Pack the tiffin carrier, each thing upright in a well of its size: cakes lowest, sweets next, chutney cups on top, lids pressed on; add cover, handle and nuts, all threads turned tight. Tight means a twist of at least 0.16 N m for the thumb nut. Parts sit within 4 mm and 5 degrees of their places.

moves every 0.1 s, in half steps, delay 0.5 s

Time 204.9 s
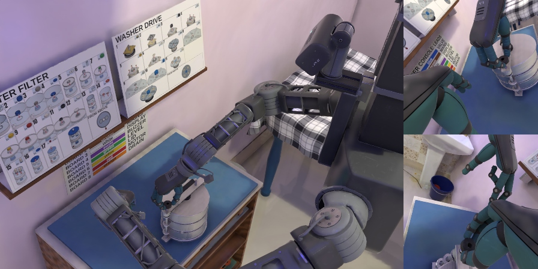C543 R496795478500600501407500464020t515529624i524564625m507565626r490543556e577744557 L466786458499600501493501400096t515512623i524395625m506394625r490459566e525746371

R501508502t501514496i499496499
R501506502
R501496502e497490503
R501488502t500514496i500496499
R501488502
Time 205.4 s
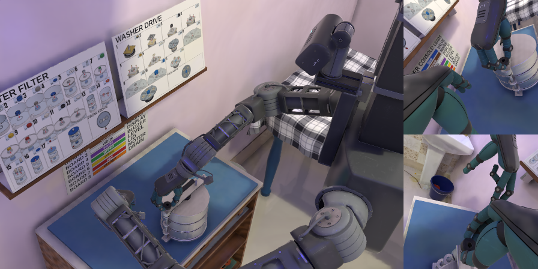C543 R495797477500600501407500464020t515529624i524564625m506564625r490543556e577744557 L466786458499600501493501400096t515512623i524395625m506394625r490459566e525746371

R500492500t499509498i500497500m500494499
hold
Ri499497499
hold
R500504500
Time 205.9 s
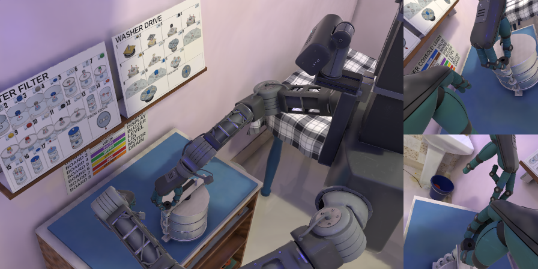C543 R496796478500600501407500464020t516530624i523564625m506565625r490543556e576743557 L466786458499600501493501400096t515512623i524395625m506394625r490459566e525746371

R500510500497500499500
R500514500
R500512500
R500510500t501511497m500494497
Rt501512496m500494497
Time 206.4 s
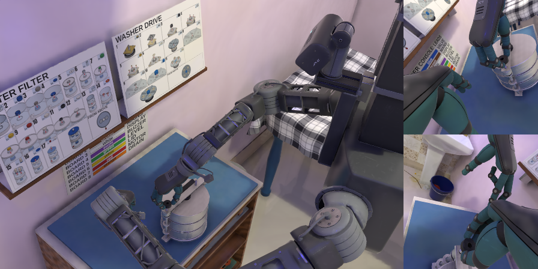C543 R496795478500600501407500464020t515529624i523564625m506565626r490543556e576743557 L466786458499600501493501400096t515512623i524395625m506394625r490459566e525746371

Rt501514496i500497499m500494497
Rt501515496
R501504502t500514496m500493498
R501490502
R501474502
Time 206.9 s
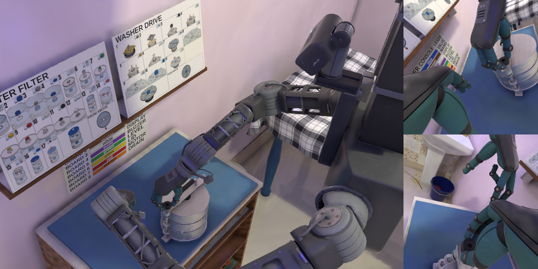C543 R495797477500600500407500464020t515529625i523564625m506564625r490543556e577744557 L466786458499600501493501400096t515512623i524395625m506394625r490459566e525746371

R500462500t500511497m500493498
R500462500t500509498i500498500m500494498
R500476500
Rt501509498
hold
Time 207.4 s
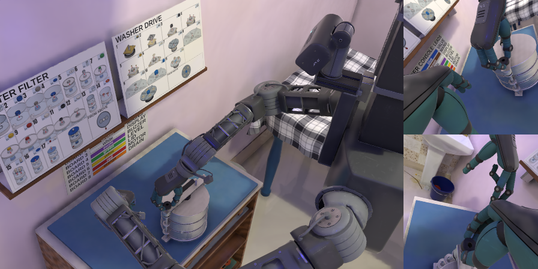C543 R496796478500600500407500464020t515530624i524564625m506565625r490543556e577743557 L466786458499600501493501400096t515512623i524395625m506394625r490459566e525746371

hold
R500512500
R500526500
R502532499
R502528499
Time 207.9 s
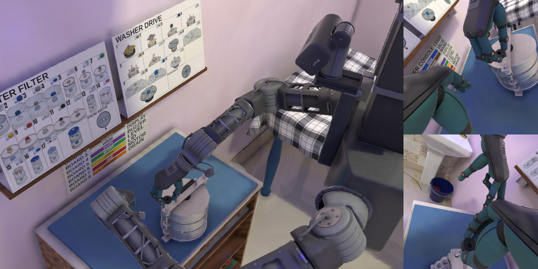C543 R496789478500600500407500464020t514530624i524565625m506565625r490543556e576741558 L466786458499600501493501400096t515512623i524395625m506394625r490459566e525746371

R501516502
hold
hold
hold
R499504498
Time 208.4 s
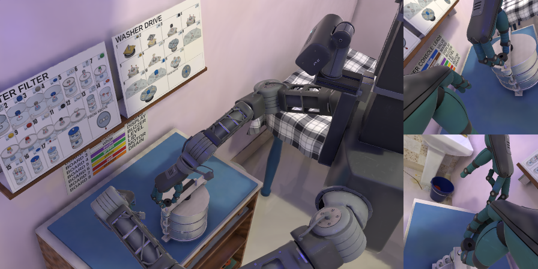C543 R496793478500600500407500464020t515530624i524565625m506565625r490543556e576743558 L466786458499600501493501400096t515512623i524395625m506394625r490459566e525746371

R499508498
R499512498
R500512500
hold
Rt501512497i499497499m500493498
Rt501513497i499496499
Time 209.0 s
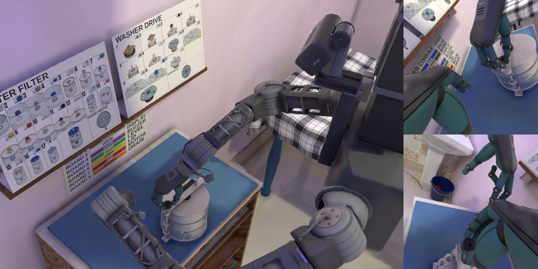C543 R496796478500600500407500464020t515530624i524565625m506565625r490543556e577744557 L466786458499600501493501400096t515512623i524395625m506394625r490459566e525746371

Rt501514496
R500506500m500493498
R500496500
R501488502e497488503
R500488500
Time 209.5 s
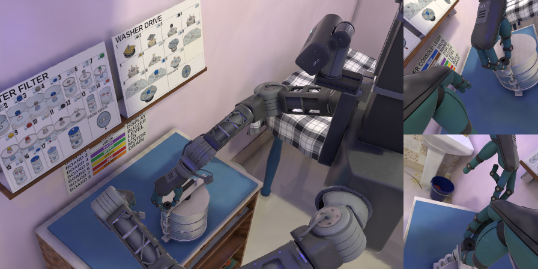C543 R496797477500600500407500464020t515529624i524564625m506564625r490543556e577744557 L466786458499600501493501400096t515512623i524395625m506394625r490459566e525746371

Rt500509498i499497499m500494498
hold
hold
R501504502
R503508501
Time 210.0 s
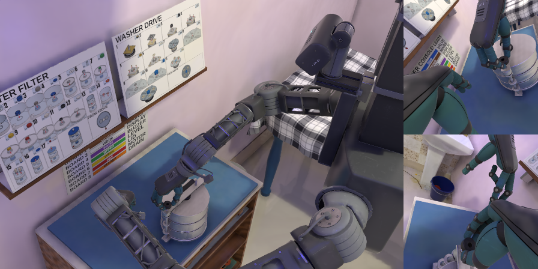C543 R496795478500600500407500464020t515530624i524564625m506565625r490543556e577744557 L466786458499600501493501400096t515512623i524395625m506394625r490459566e525746371

R503514501
R502514499
R500510500
Rt501511497m500494498
R501508502502500499500t501513497m500493498
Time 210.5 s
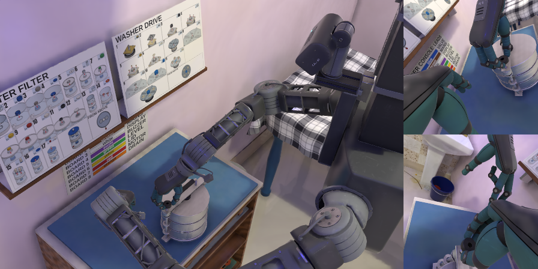C543 R496796478500600500407500464020t515529624i523564625m507565625r490543556e576743557 L466786458499600501493501400096t515512623i524395625m506394625r490459566e525746371

Rt501514496i500496499
R501506502
R501492502
R500476500
R500462500t500511497i499497499
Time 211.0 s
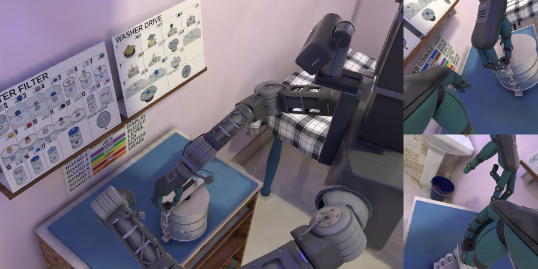C543 R496797477500600500407500464020t515529624i523564625m507564625r490543556e577744557 L466786458499600501493501400096t515512623i524395625m506394625r490459566e525746371

R500462500t500509498i499498500m499494498
R500476500
R500490500
hold
hold
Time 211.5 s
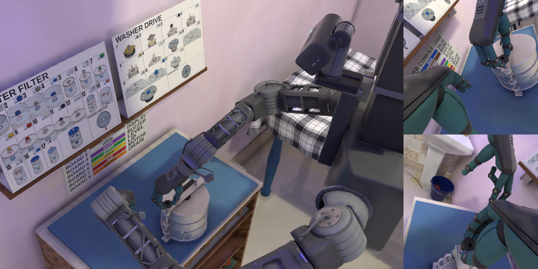C543 R496794478500600501407500464020t515530624i524564625m507565625r490543556e576743557 L466786458499600501493501400096t515512623i524395625m506394625r490459566e525746371

R500514500
R500526500
R500532500
R498526501
R498516501
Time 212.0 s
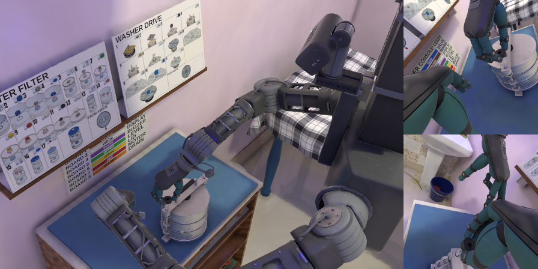C543 R496789478500600501407501464020t515530624i523565626m506565626r490543556e576741558 L466786458499600501493501400096t515512623i524395625m506394625r490459566e525746371

hold
hold
hold
R501504497
R501508497
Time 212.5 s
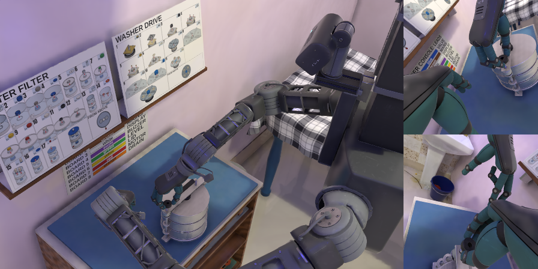C543 R496795478500600501407501464020t515530624i523565626m506565626r490543556e577743557 L466786458499600501493501400096t515512623i524395625m506394625r490459566e525746371

R501510497
R500510500e499496503
R500510500e499496503
Rt500512497i500497499m500493498
Rt500513497i500496499
Rt500514496m500493498
R501506502
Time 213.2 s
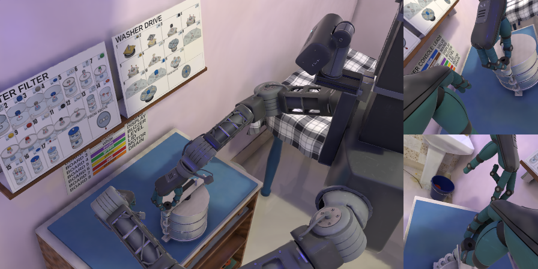C543 R496797477500600501407500464020t515529624i523565626m506565625r490543556e577744557 L466786458499600501493501400096t515512623i524395625m506394625r490459566e525746371

R503496501
R503488501
R500488500
Rt500509498i499498499m500494498
hold
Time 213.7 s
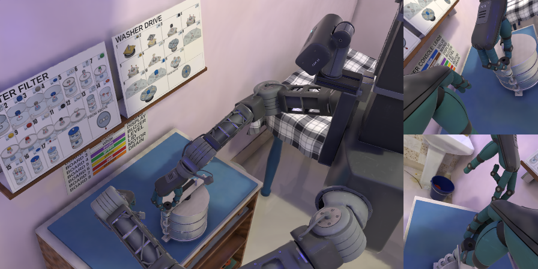C543 R496797477500600501407500464020t515529624i524563625m506564625r490543556e576743557 L466786458499600501493501400096t515512623i524395625m506394625r490459566e525746371

hold
R500504500
R500510500
R500514500
R500514500501500502500
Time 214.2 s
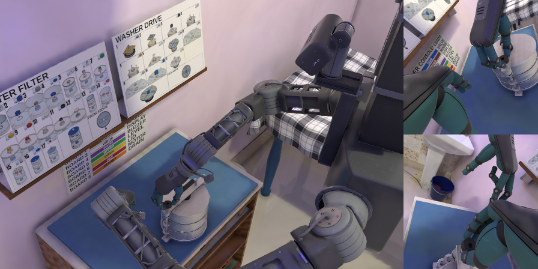C543 R496795477500600501407501464020t515530624i524564625m506565626r490543556e576743557 L466786458499600501493501400096t515512623i524395625m506394625r490459566e525746371

hold
Rt500511497m500494498
R501508502t500513496i500497499
Rt501514496m500493497
R501506502
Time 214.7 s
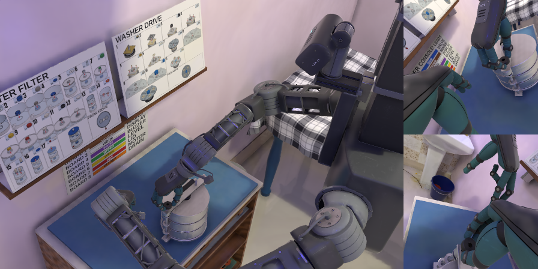C543 R496797477500600501407501464020t515529624i523564625m506565626r490543556e576743557 L466786458499600501493501400096t515512623i524395625m506394625r490459566e525746371

R501492502
R501474502t500514496
R500462500
R500462500
R500476500
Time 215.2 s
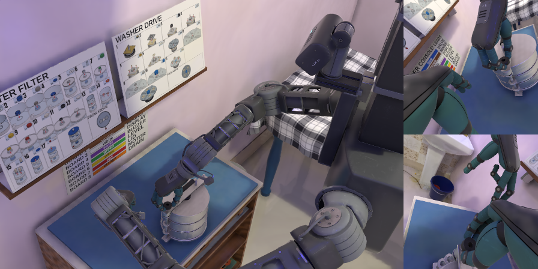C543 R496797477499600501407500464020t515529624i524564625m506564625r490543556e577744557 L466786458499600501493501400096t515512623i524395625m506394625r490459566e525746371

hold
hold
hold
R498514501
R496526502
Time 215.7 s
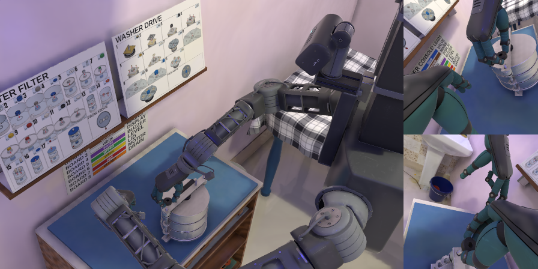C543 R496791478499600501407500464020t515530624i524564625m507565625r490543556e576741558 L466786458499600501493501400096t515512623i524395625m506394625r490459566e525746371

R498532501
R498526501
R500516500
R500506500
hold
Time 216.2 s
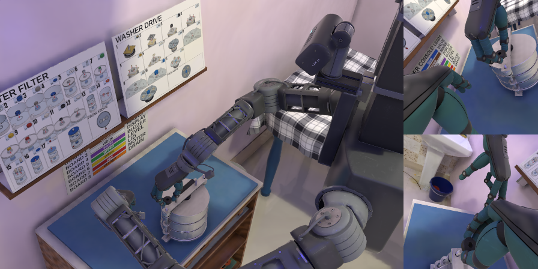C543 R496791478500600501407500464020t515530624i524564625m507565625r490543556e576741558 L466786458499600501493501400096t515512623i524395625m506394625r490459566e525746371

hold
R500504500
R500508500
R500512500t502513496i499496499
R500512500
hold
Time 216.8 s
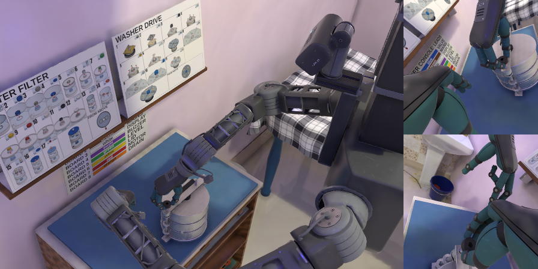C543 R495796478500600501407500464020t515530624i524564625m507565625r490543556e576744557 L466786458499600501493501400096t515512623i524395625m506394625r490459566e525746371

Rt500509498i499498500m499494498
hold
hold
R500506500t500505499i500498499m500497499 L503500503500492500500t500489502i500512501m500512500
R498510501t500501500i501500500m501500500 L509502507500480500500
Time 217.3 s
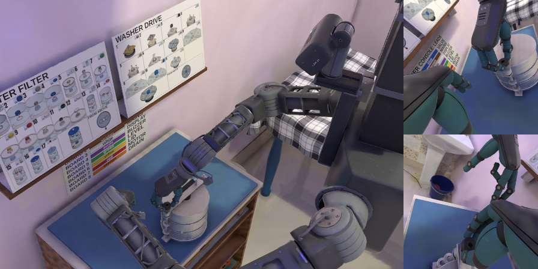C543 R495798478500600501407500464020t516530624i524564625m507565625r490543556e577745557 L466786458499600501493501400096t515512623i524395625m506394625r490459566e525746371

R500508500t500498500i500502500m501502500 L516502511500470500500t500486501i500512500m500511500
Rt500496500i500504500m500504500 L518502512500466500500t500490500i500510500m500512500
Rt500493500i500506500m500506500r500499502 L517500514502464499500t500491500i500511500m500512500
R500494500r500499505 L517502514500462500500t500490500i500511500m500512500
R500466500r500499505e492478506 L519502514500462500500t500490500i500510500m500512500
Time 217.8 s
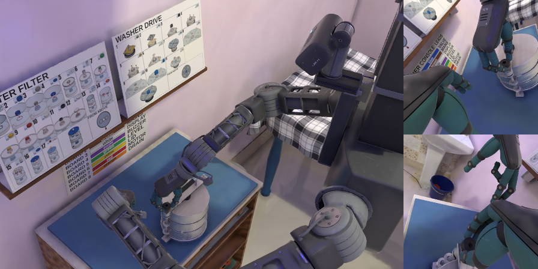C543 R495799478500600501407500464021t515529624i523565625m506565625r490543556e577745557 L466786458499600501497501400091t515507624i524402626m506400626r490459566e525746371

R500438504t500499500r500499506 L520500515500462500500t500491500i500511500m500512500
R497432529500496500500r500499505 L517500514500462500500t500491500i500505500m500506500
R500450556499492498500r500499504 L517502514500462500500t500495500
R501488584499488498500 L519502514500462500500t500496499i500504499m500504499
R502524597499486498500 L520502515500464500500t500496500i500503500m500503500
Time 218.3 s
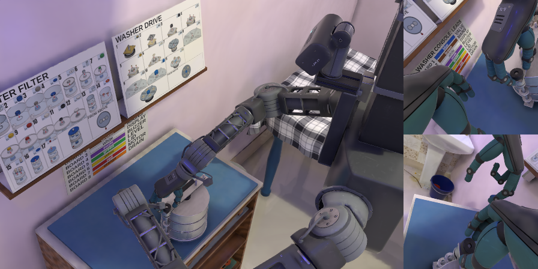C543 R495799478500600501407500464034t515522625i524571625m506572625r490542559e577745557 L471787461499600501528501404057t515490625i524419626m506418626r490459566e528747366

R501544604499486498500r500500501 L520502515499464498500t500493499i500504499m500504499
R502544606500486500500e548498547 L520502515499462498500t500498500i500500501m500500501e498508512
R500544607500486500500 L519500514500462500500i500499500m500499500
R501546604500486500500 L517498514501462502500i500499500m500499500
R502548601498484501500 L519502514500462500500
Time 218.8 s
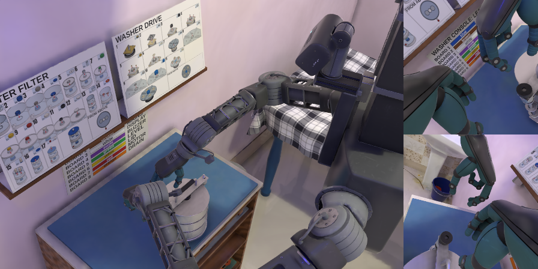C543 R495788491500600501409500458035t515522625i524571625m507572625r490540565e580738565 L475787465499600501558501419037t515480624i524428625m506428625r490459566e530749364

R501552598498486501500 L519500514500462500500
R500570576500490500500 L519500514500462500500
R500592546502492499500 L517502514500462500500
R502608519e494536476 L519502514500462500500
R501608506e490538472 L519502514500464500500
